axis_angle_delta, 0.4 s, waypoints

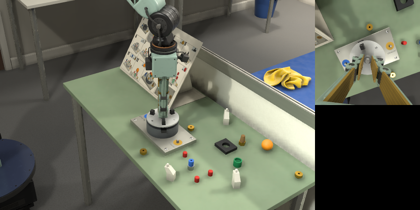R 939 208 865, 0 0 -100, 60 -80 0, 23. Base. Camera 1599 -835 1693, -46 70 -55, 83 55 1

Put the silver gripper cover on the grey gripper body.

position: 0.0 0.0 -1.0; gripper: 1.2
base: 0.0 0.0 0.0
